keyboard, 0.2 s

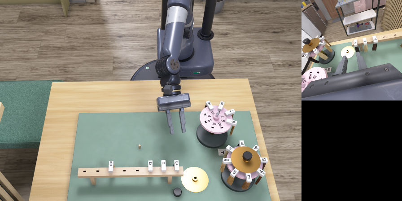R 93 988 613, 15 54 -83, -99 1 -17, 30. Base. Camera 1144, 0 80 60, 100 0 0

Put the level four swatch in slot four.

> a32 f4 s34 e3
